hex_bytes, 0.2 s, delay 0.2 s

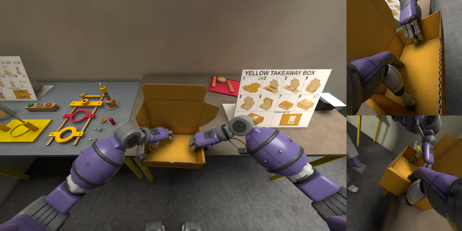R 121 517 225, -6 100 0, -100 -6 4, 17, tips 15 34 123, 21 66 124, 4 66 124, -12 66 121. L -55 525 256, 2 100 3, -80 4 -59, 96, tips 15 13 121, 21 -106 124, 4 -106 125, -13 -106 122. Base. Head -1 50. Camera 1320, 0 76 65, 100 0 0

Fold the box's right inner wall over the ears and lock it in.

8008008007F5802800FF88028237F07F67D67F680B7E37FB800800800800800800800800800114800800800800800800800800800800800800800800800800800
